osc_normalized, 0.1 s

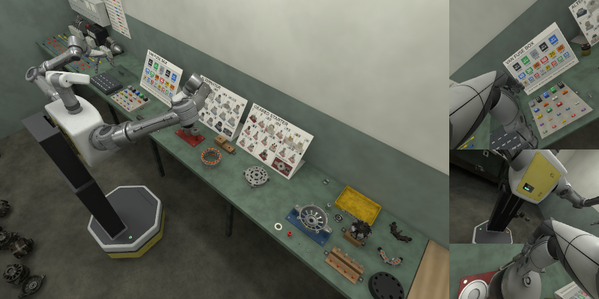R 530 -191 228, 0 0 -100, -81 59 0, 0, tips 18 38 122, 19 60 123, 7 49 67, -11 47 60. L 431 458 305, 0 0 -100, -100 0 0, 104, tips 9 10 133, 25 -112 135, 6 -113 135, -11 -113 131. Base. Camera -166 -1180 1254, 49 43 -76, 68 -74 2

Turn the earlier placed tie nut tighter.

[-0.003, -0.003, 0.000, 0.002, 0.000, -0.109, 1.00, 0.000, 0.000, 0.000, 0.000, 0.000, 0.000, 0.000, 0.000, 0.000, 0.000, 0.000, 0.000, 0.000, 0.000, 0.000, 0.000, 0.000, 0.000, -1.00, 0.000, 0.000, 0.000, 0.000, 0.000, 0.000, 0.000, 0.000, 0.000, 0.000, 0.000, 0.000, 0.000, 0.000, 0.000]
